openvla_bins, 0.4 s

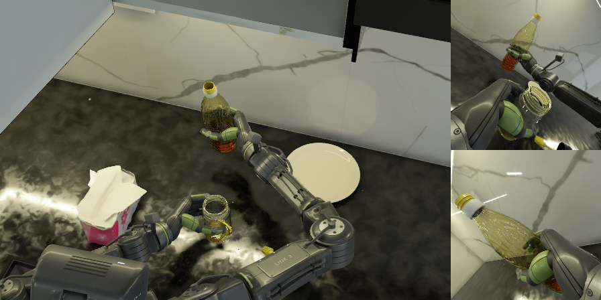R -43 -70 1917, -93 -11 36, 28 -83 48, 42, tips 14 20 123, 21 77 125, 4 78 124, -12 78 122, -27 96 106. L -14 155 1782, 98 11 17, 2 77 -63, 57, tips 15 -6 125, 21 -76 126, 4 -78 125, -13 -79 122, -27 -77 109. Camera 1567, -3 -64 -77

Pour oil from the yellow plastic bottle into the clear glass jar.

155 149 105 162 157 95 73 128 128 128 128 128 128 128 128 128 128 128 128 128 128 128 107 116 120 131 124 123 111 128 128 128 128 128 128 128 128 128 128 128 128 128 128 128
